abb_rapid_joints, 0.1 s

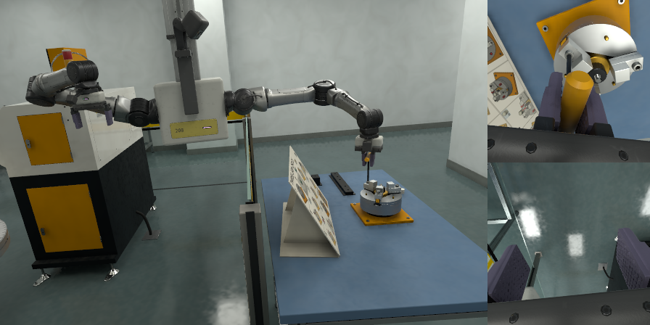R joints 145 67 -119 124 -61 98 -126, 364 -325 463, 0 0 -100, 0 -100 0, 94. L joints 23 93 -37 85 94 -76 137, 375 676 201, 0 0 -100, 59 81 0, 17. Torso joints 406. Base. Camera 1543 86 628, -95 8 -30, 11 99 -9
T_ROB_R: MoveAbsJ [144.7,66.5,-118.7,123.7,-61.0,97.8,-126.2], vmax, fine, tool0;
T_ROB_R: g_MoveTo 94.0;
T_ROB_L: MoveAbsJ [22.8,92.7,-37.3,85.3,94.0,-75.6,137.4], vmax, fine, tool0;
T_ROB_L: g_MoveTo 16.9;
Set_torso [405.5];
Set_base [0.0,0.0,0.0];

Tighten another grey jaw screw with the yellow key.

T_ROB_L: MoveAbsJ [22.8,92.7,-37.4,85.3,94.0,-75.5,137.3], vmax, fine, tool0;
T_ROB_L: g_MoveTo 7.6;
Set_base [0.0,0.1,0.0];
